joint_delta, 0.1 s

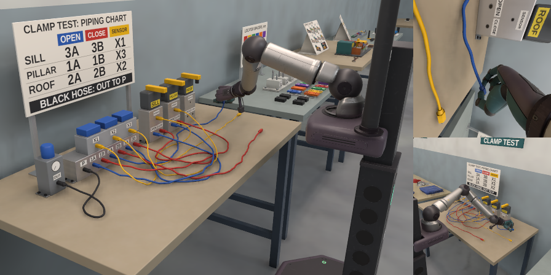R joints -9 73 -49 87 -18 -35 -7, 690 -295 68, 34 -76 -55, 91 42 -1, 3, tips 18 34 106, 19 58 108, 6 46 62, -10 43 56, -22 42 51. Torso joints 743. Base. Camera -214 1517 671, 45 -82 -37, -87 -49 2

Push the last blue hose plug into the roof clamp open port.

R510488492544433371463497t501516491i502486492m500500500r500500500l500500500 B500500500
